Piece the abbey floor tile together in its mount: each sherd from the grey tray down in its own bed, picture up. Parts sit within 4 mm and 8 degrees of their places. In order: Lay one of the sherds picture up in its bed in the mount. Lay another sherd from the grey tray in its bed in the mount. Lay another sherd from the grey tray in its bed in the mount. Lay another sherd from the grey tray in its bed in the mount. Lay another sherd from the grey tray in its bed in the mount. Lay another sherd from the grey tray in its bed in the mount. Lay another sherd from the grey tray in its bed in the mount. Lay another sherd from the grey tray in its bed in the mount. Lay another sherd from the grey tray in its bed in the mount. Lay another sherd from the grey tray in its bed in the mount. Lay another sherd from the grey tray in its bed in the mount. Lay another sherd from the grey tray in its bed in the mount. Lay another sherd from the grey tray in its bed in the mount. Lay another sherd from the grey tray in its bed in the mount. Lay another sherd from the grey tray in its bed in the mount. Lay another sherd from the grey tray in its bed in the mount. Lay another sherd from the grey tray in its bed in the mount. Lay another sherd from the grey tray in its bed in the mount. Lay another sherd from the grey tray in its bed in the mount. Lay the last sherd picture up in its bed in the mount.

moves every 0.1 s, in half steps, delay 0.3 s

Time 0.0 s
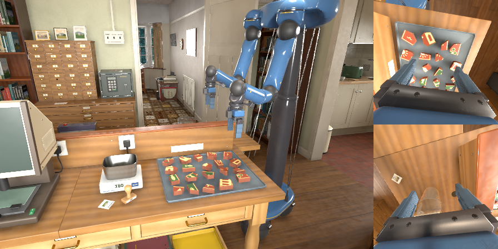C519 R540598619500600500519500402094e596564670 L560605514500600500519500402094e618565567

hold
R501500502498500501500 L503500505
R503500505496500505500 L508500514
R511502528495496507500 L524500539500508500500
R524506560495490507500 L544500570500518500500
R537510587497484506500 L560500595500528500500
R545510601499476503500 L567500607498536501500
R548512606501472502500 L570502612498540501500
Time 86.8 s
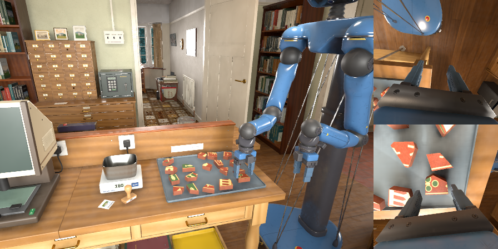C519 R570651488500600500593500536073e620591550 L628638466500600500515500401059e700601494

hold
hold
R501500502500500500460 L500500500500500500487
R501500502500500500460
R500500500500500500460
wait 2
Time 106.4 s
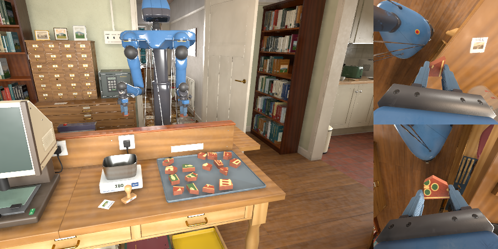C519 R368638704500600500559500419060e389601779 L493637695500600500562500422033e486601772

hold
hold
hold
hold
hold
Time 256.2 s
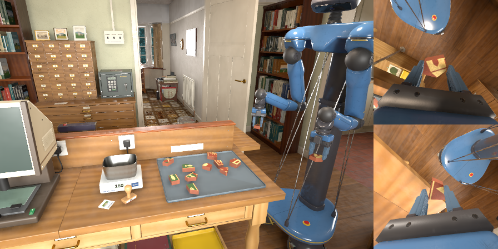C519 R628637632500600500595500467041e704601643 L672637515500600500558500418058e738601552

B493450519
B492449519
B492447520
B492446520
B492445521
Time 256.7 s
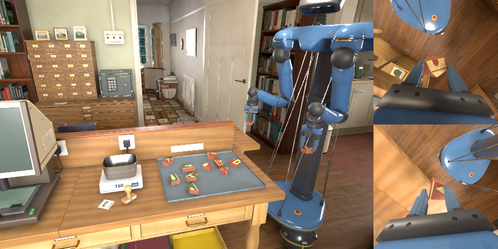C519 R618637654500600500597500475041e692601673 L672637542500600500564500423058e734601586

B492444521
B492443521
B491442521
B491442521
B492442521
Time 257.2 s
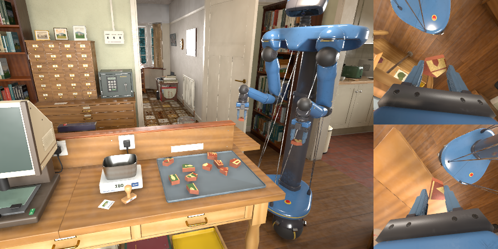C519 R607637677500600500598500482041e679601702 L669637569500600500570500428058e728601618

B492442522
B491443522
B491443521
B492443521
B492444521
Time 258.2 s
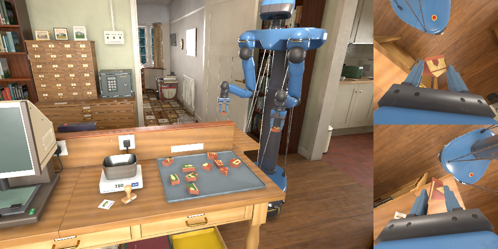C519 R579637718500600500600500498041e649601751 L657637621500600500580500440058e710601675

B493452518
B493454517
B493456516
B494458516
B494460515
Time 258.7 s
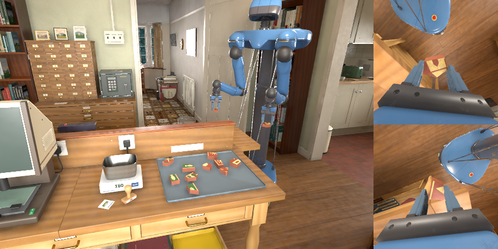C519 R565637735500600500600500505041e631601774 L650637644500600500584500446058e697601702

B494462514
B494465513
B495468512
B495470511
B496473510
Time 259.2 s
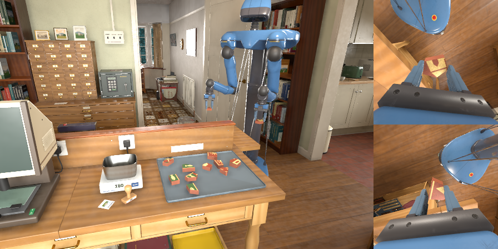C519 R552637749500600500599500511041e616601791 L642637662500600500587500451058e686601724

B496476509
B497479508
B497481507
B498484506
B498488504
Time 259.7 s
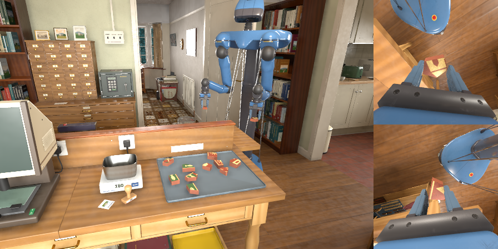C519 R542637758500600500599500515041e603601804 L636637675500600500589500455058e676601741

B498491503
B499494502
hold
B501497502
B503491505
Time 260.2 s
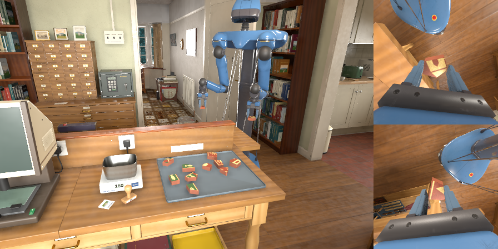C519 R538637761501600500599500516041e598601809 L633637680500600500590500456058e673601746

B506482508
B509473512
B512465516
B515459519
B518453522
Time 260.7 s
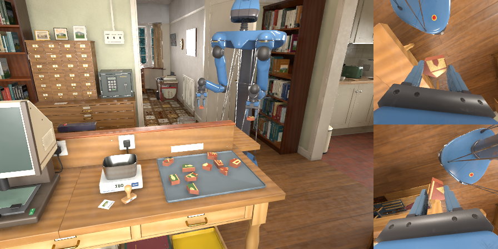C519 R534637761500600500598500518041e594601810 L630637682499600500591501458058e669601748

B520448525
B521443527
B522440528
B523438530
B524436531
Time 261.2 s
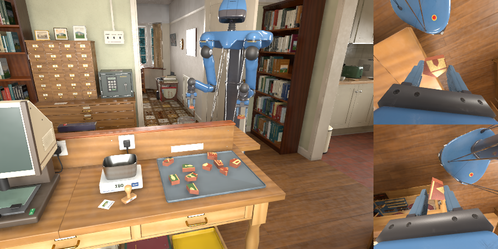C519 R509637762500600500596500526041e567601815 L612637691500600500594500465058e647601760

B525436530
B524437530
B523439529
B522441528
B521445526
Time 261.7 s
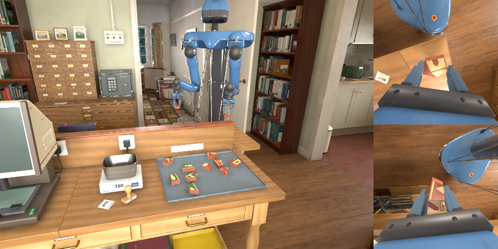C519 R475637761500600500593500537041e527601820 L585637702500600500597500476058e613601773

B518450524
B516457521
B514463518
B511470514
B507478510
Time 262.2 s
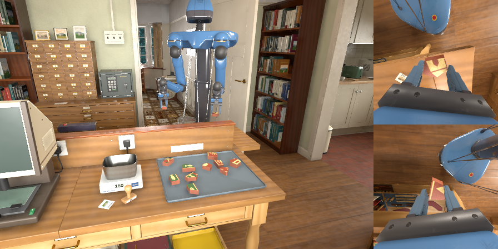C519 R446637756501600500589499546041e491601820 L562637708500600500599500486058e581601782

B505486507
B502494503
B502496503
B504491506
B508483512
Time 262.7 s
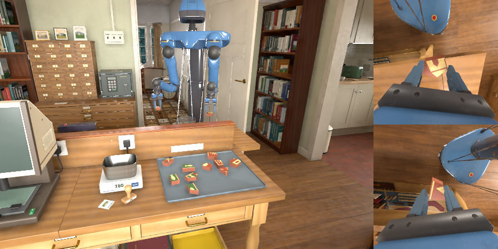C519 R434637752501600500586499550041e473601818 L551637710500600500600500491058e565601786

B512476518
B516470523
B519463527
B522458531
B524454535
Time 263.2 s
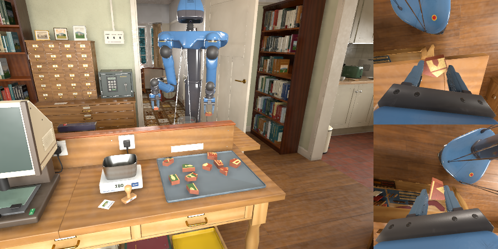C519 R428637748500600500584500554041e466601816 L547637711499600500600501495058e559601787

B526450539
B529446542
B531443544
B532441546
B533439547
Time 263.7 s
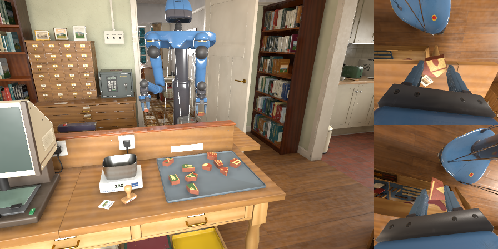C519 R407637732500600500576500565041e437601805 L530637711500600500600500508058e533601788

B534438548
B534439548
B533440547
B532441546
B530443544
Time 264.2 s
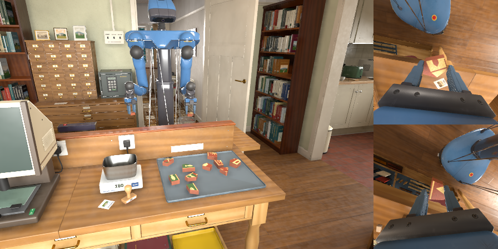C519 R380637703500600500562500578041e392601779 L505637707500600500596500528058e490601782

B529446542
B527450539
B524454536
B521459531
B518464527
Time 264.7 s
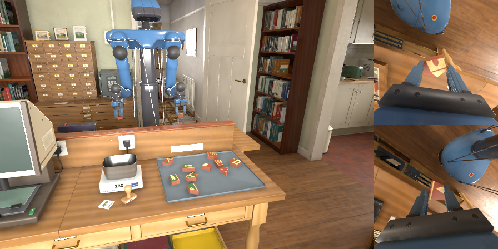C519 R364637678500600500550499587041e367601757 L487637700500600500591500542058e463601773

B515470523
B512477518
B508483513
B505490508
hold
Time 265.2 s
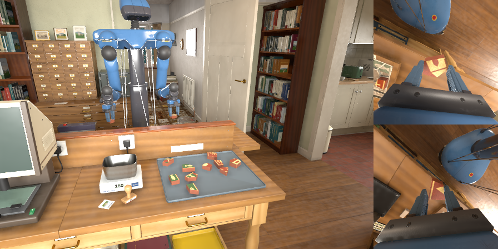C519 R355637658500600501540499592041e348601736 L474637694500600500586500551058e442601764

hold
hold
hold
hold
hold
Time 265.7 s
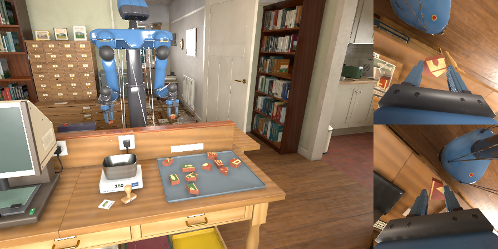C519 R354637655500600500538500592041e345601731 L473637693500600500585500553058e437601761

hold
hold
hold
R508498498497500499500
R518496492493500499500
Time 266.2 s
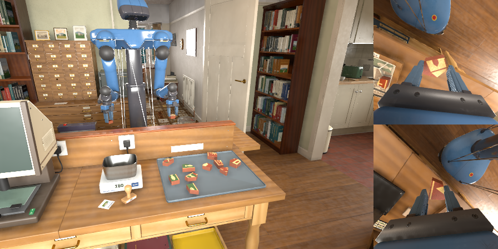C519 R354637655500600500538500592041e345601731 L472637693500600500585500553058e437601761

R547490478489500497500
R579484460490498494500
R600478449489494492500
R608474439489486492500
R610472434490468494500
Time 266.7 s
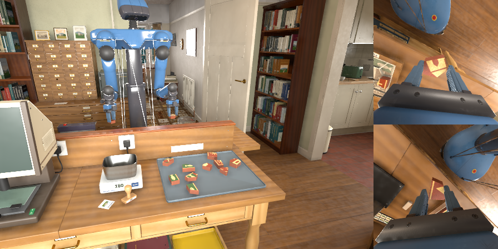C519 R361636652501600494538505592041e342601730 L472637693500600500585500553058e437601761

R608472430489452497500
R604476428491442500500
R602480424495440503500
R598488422497440506500
R596500421498440508500
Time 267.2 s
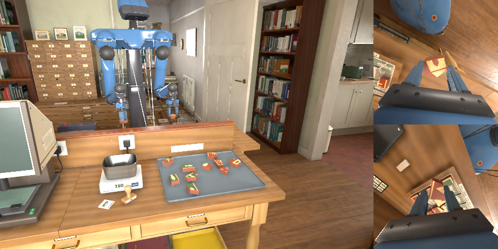C519 R390629634508599486511513599041e346606706 L473637693500600500585500553058e437601761

R589516422503440510500
R580532430510444513500
R560550448512458514500
R538560465511474512500
R517554481508486507500
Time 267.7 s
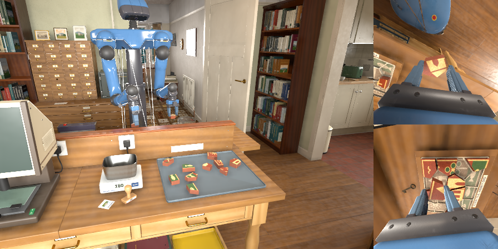C519 R416630613507599492456510589041e365601680 L473637693500600500585500553058e437601761

R503540494
R497522499
R498510501
hold
hold
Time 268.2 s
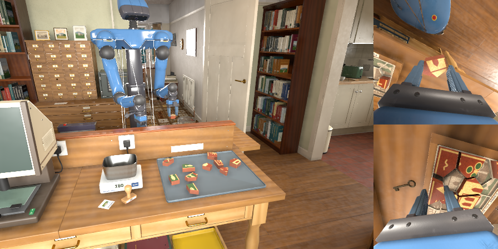C519 R423644607500600500440500580041e374595669 L473637693500600500585500553058e437601761

hold
hold
hold
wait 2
R498510501
R497520502
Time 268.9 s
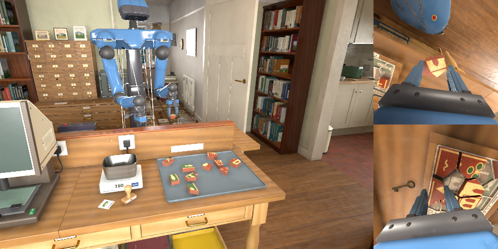C519 R423644607500600500440500580041e374595669 L473637693500600500585500553058e437601761

R497522502
R498520501
R498520501
R500518500
R501512502
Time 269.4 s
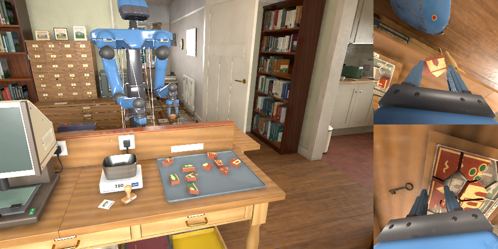C519 R423648607500600500440500580041e374596670 L473637693500600500585500553058e437601761

R501508502
hold
R500502500
hold
hold
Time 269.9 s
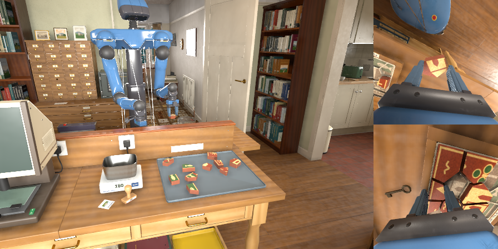C519 R423652607500600500441500580041e373596670 L473637693500600500585500553058e437601761

R500502500500500500510
R500502500500500500508
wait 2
R500494500
R500486500
R497464502 L495498496
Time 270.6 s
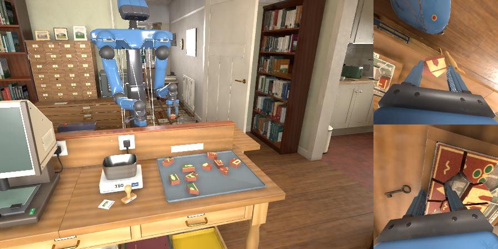C519 R423652607500600500441500580051e373596670 L473637693500600500585500553058e437601761

R491436508 L491498489497500499500
R473424522496502497500 L477500467497506499500
R449430540491508491500 L454500439497514499500
R428446556487522489500 L436500414495524498500
R418464567490538490500 L426500401493532499500
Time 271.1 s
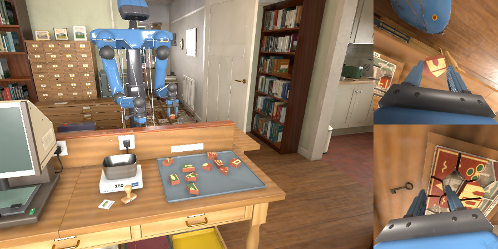C519 R422644608500600500441500580049e373596671 L472637692500600499585500553058e438601761

R412480572495548491500 L424498396496536500500
R410494573501552493500 L421498395498538501500
R409504571502554495500 L423500394498540501500
R407510571503554496500 L423500394498540501500
R404512570506554499500 L424498396501540502500
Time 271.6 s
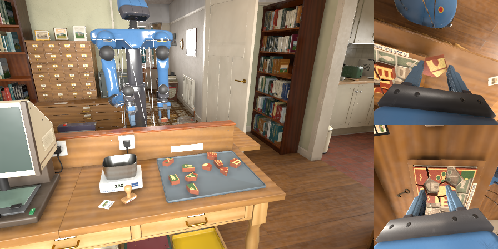C519 R403631623508599489463513592049e357604689 L455638669501600496595500532058e450605747

R402516566509554500500 L422498397504540500500
R402518562510552501500 L424500398504538500500
R400520558511550503500 L424502398504536500500
R407518550512542505500 L432506407503530501500
R419514539510528506500 L443512419500518500500
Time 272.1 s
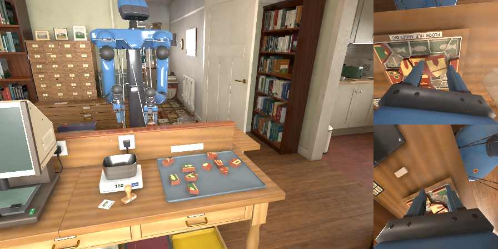C519 R378633642506599490514509599049e342605715 L433638641500600498600500495058e448604717

R441510526507514505500 L461518442500508500500
R468506513506504503500 L480518468
R489502504505500502500 L492514486
L497506495498500501500
R500500500 L499502498
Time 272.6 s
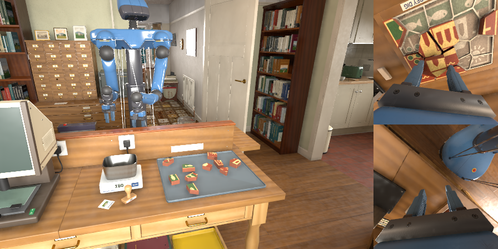C519 R355637654501600498545502589049e344601732 L416641618500600501596500473058e439595694

hold
hold
hold
hold
hold
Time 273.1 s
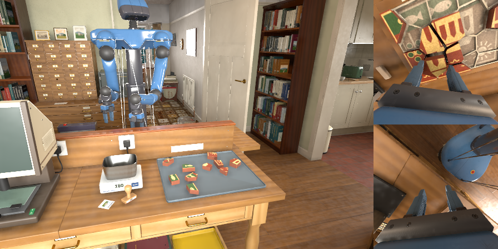C519 R354638655500600500545500589049e345601731 L415643616500600500596500473058e438594692

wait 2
L503508501
L504518503
L504522503
L500520500
L500514500
L500510500
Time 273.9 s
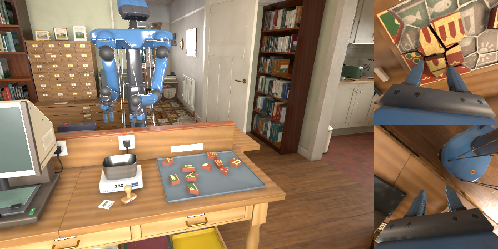C519 R354638655500600500545500590049e345601731 L416646617500600500596500473058e438595693

L500506500
hold
hold
L500500500500500500510
L500500500500500500508
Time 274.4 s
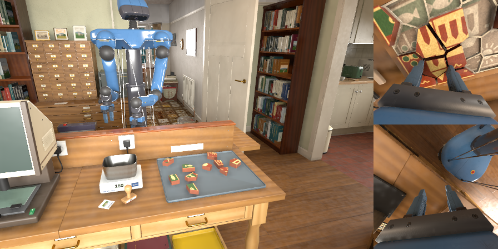C519 R354638655500600500545500589049e345601731 L416649617500600500596500473058e439595693

hold
hold
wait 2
L500498500
L500490500
L502478503
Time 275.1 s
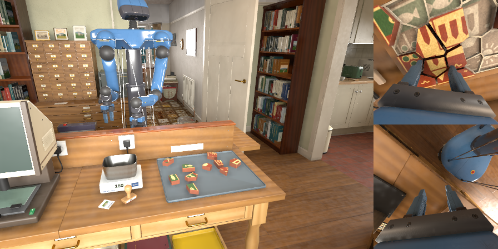C519 R354638655500600500545500590049e345601731 L416649617500600500596500473066e439595693

L511462515
L522454531500502500500
L545462560500506500500
L563476584500510500500
L573490597497512499500
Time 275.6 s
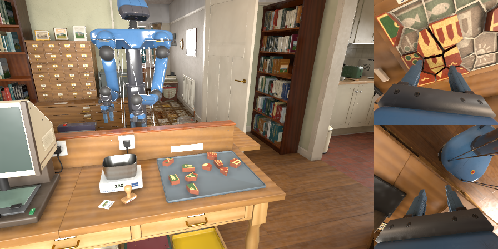C519 R354638655500600500545500590049e345601731 L417643619500600500596500472066e439595694

L575498600496512500500
L574500599496512500500
L574500599497512499500
L575500598499512498500
L576498599501512497500
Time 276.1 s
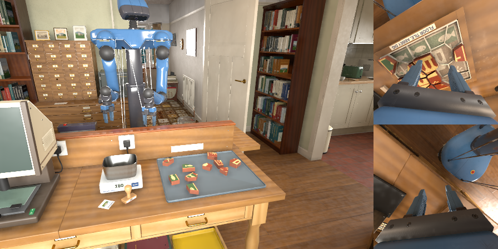C519 R354638655500600500545500590049e345601731 L435638642499600497593500463066e447604716

L575498600503512496500
L574500599503512496500
L574500599503512498500
L571500598505512497500
L561500585505508497500
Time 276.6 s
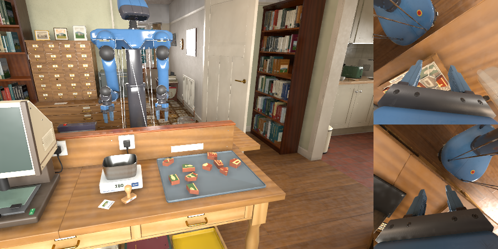C519 R354638655500600500545500589049e345601731 L455638669500600496588498453066e450605744

L549500567504504500500
L533500543
L517502522503500498500
L507500508
hold
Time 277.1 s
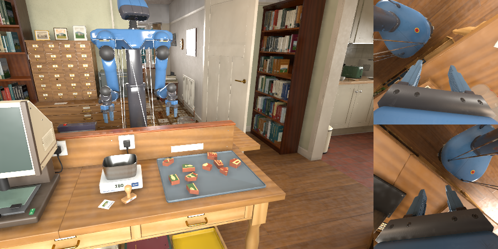C519 R354638655500600500545500589049e345601731 L471637691499600499584500446066e439601760

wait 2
B500501499
B498503498
B496507495
B494512492
B493516489
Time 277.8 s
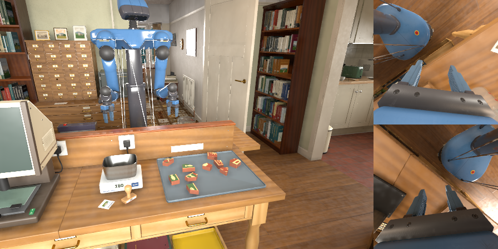C519 R354638655500600500545500589049e345601731 L473637692500600500584500446066e438601761

B491519487
B490523485
B488526483
B487529481
B486532478
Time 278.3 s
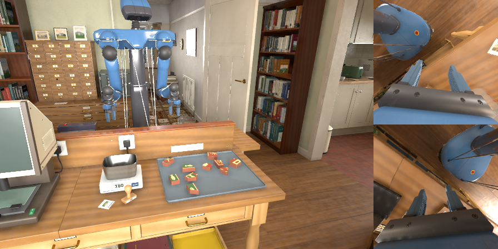C519 R356638662500600500548500588049e350601738 L477637695500600500582500443066e444601764

B484535476
B483538475
B482540473
B482543471
B481544470
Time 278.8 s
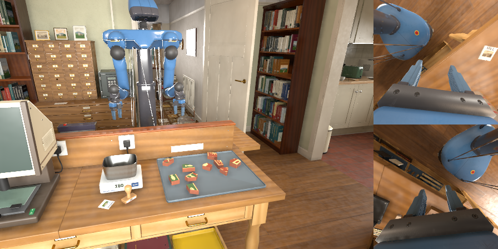C519 R364638676500600500554500584049e364601753 L487637700501600500578500437066e460601772

B480545470
B479546469
B479547469
B479548468
B479548468
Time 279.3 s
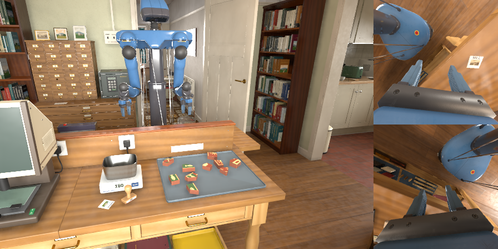C519 R379638698500600500564500577049e391601777 L504637707500600500569500428066e488601783

B479548468
B479547468
B480547468
L500500500 B480545470
B480544471
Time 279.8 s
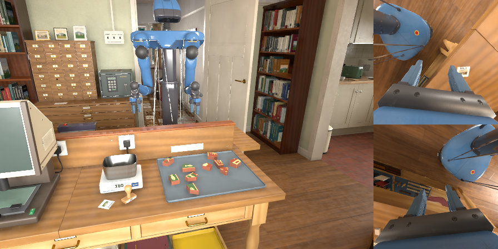C519 R397638719500600500573500568049e418601795 L522637712500600500560500420066e516601789

B481542472
B483540473
B484537475
B484535476
B485532478
